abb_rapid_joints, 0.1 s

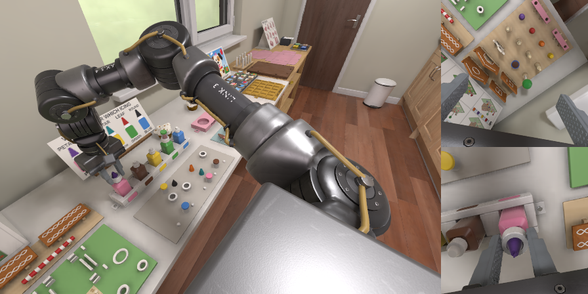R joints 108 14 -115 82 -72 20 149, 588 -152 104, 0 -1 -100, -15 99 -1, 31. L joints 156 37 -132 115 -75 46 -159, 421 321 332, 0 0 -100, -72 69 1, 110. Torso joints 677. Base. Camera 101 -66 554, 45 -59 -67, -79 -61 0
T_ROB_R: MoveAbsJ [108.4,13.9,-115.2,82.5,-72.3,20.1,148.9], vmax, fine, tool0;
T_ROB_R: g_MoveTo 30.5;
T_ROB_L: MoveAbsJ [156.1,37.1,-132.4,115.2,-74.7,46.0,-159.0], vmax, fine, tool0;
T_ROB_L: g_MoveTo 110.0;
Set_torso [676.7];
Set_base [0.0,0.0,0.0];

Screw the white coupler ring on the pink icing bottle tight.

T_ROB_R: MoveAbsJ [108.2,14.0,-115.2,82.1,-72.2,20.5,148.5], vmax, fine, tool0;
T_ROB_R: g_MoveTo 45.5;
T_ROB_L: MoveAbsJ [156.1,37.1,-132.4,115.1,-74.7,46.0,-159.0], vmax, fine, tool0;
Set_base [-0.1,0.0,0.0];
